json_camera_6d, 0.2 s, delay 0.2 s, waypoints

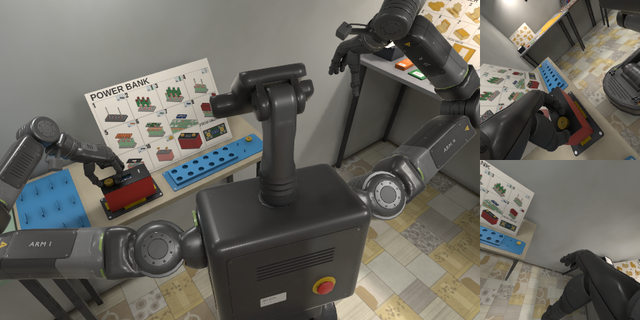R 273 -209 845, 2 74 67, -27 -65 72, 96, tips 15 -12 123, 21 106 124, 4 106 125, -13 107 122, -28 104 102. L -376 58 920, 1 74 67, -88 32 -34, 28, tips 15 -25 124, 23 -68 125, 6 -68 125, -10 -40 66, -21 -39 60. Base. Camera 761, -2 -74 -67
{"right": {"position": [0.273, -0.209, 0.845], "rotation": [-0.964, 0.191, -0.185, -0.265, -0.646, 0.716], "gripper": 0.096, "thumb": [0.015, -0.012, 0.123], "index": [0.021, 0.106, 0.124], "middle": [0.004, 0.106, 0.125], "ring": [-0.013, 0.107, 0.122], "little": [-0.028, 0.104, 0.102]}, "left": {"position": [-0.376, 0.058, 0.920], "rotation": [0.470, 0.588, -0.658, -0.883, 0.323, -0.341], "gripper": 0.028, "thumb": [0.015, -0.025, 0.124], "index": [0.023, -0.068, 0.125], "middle": [0.006, -0.068, 0.125], "ring": [-0.010, -0.040, 0.066], "little": [-0.021, -0.039, 0.060]}, "base": [0.000, 0.000, 0.000]}

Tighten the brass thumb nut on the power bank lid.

{"right": {"position": [0.272, -0.209, 0.845], "rotation": [-0.964, 0.191, -0.184, -0.265, -0.646, 0.716], "gripper": 0.096, "thumb": [0.015, -0.012, 0.123], "index": [0.021, 0.106, 0.124], "middle": [0.004, 0.106, 0.125], "ring": [-0.013, 0.107, 0.122], "little": [-0.028, 0.104, 0.102]}, "left": {"position": [-0.376, 0.059, 0.919], "rotation": [0.979, 0.126, -0.162, -0.204, 0.662, -0.722], "gripper": 0.028, "thumb": [0.015, -0.025, 0.124], "index": [0.023, -0.068, 0.125], "middle": [0.006, -0.068, 0.126], "ring": [-0.010, -0.040, 0.065], "little": [-0.021, -0.039, 0.060]}, "base": [0.000, 0.000, 0.000]}
